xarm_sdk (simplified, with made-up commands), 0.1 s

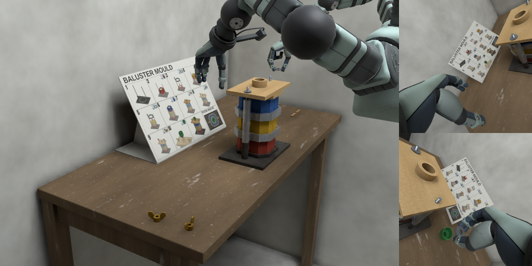R 456 -209 261, 4 1 -100, 93 36 4, 17, tips 13 24 105, 20 54 106, 6 53 106, -8 35 51. L 439 289 322, 1 0 -100, -94 35 -1, 66, tips 13 0 105, 20 -78 106, 5 -78 106, -9 -34 55. Base. Camera -103 1221 598, 49 -79 -36, -85 -53 0
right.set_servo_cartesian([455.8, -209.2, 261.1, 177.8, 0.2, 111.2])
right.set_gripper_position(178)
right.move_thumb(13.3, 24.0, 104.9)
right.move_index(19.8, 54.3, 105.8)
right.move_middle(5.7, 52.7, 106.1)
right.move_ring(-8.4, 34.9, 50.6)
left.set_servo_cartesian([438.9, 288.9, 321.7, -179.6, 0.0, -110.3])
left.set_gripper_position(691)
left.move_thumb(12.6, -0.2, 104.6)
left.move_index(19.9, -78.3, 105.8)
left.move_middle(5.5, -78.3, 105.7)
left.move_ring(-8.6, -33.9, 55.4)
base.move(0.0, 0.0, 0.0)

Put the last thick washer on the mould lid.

right.set_servo_cartesian([453.7, -159.6, 283.8, 177.9, -0.3, 116.5])
right.set_gripper_position(21)
right.move_thumb(14.2, 32.0, 103.0)
right.move_index(19.2, 50.0, 104.8)
right.move_middle(5.5, 48.7, 104.7)
right.move_ring(-8.3, 34.9, 50.5)
left.set_servo_cartesian([439.0, 289.1, 321.9, -179.5, 0.0, -110.3])
left.set_gripper_position(696)
left.move_thumb(12.8, -0.3, 104.6)
left.move_index(19.9, -78.5, 105.8)
left.move_middle(5.5, -78.5, 105.8)
left.move_ring(-8.6, -33.9, 55.5)
